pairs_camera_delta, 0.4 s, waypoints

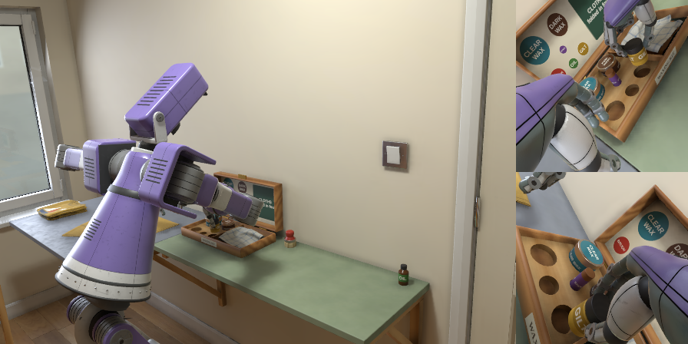R -183 207 1836, 23 89 40, 5 -42 91, 33, tips 15 20 125, 24 69 125, 7 69 125, -10 43 56. L -379 171 1900, 6 97 24, -96 12 -25, 46, tips 15 -16 124, 24 -77 125, 6 -77 125, -10 -40 66. Base. Camera 730, -6 -97 -24

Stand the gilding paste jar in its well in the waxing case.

R: position x=-13 y=+12 z=+11 rotation rx=+0.2 ry=-0.1 rz=+0.1 grip=-14 thumb thumb_x=+1 thumb_y=+16 thumb_z=-3 index index_x=-1 index_y=-7 index_z=-2 middle middle_x=+0 middle_y=-7 middle_z=-3 ring ring_x=+0 ring_y=-1 ring_z=+1 | L: position x=+0 y=+0 z=+0 grip=-1 thumb thumb_x=+0 thumb_y=+0 thumb_z=+0 index index_x=+0 index_y=+0 index_z=+0 middle middle_x=+0 middle_y=+0 middle_z=+0 ring ring_x=+0 ring_y=+0 ring_z=-1 | base forward=+0 left=+0 turn_left=+0.0
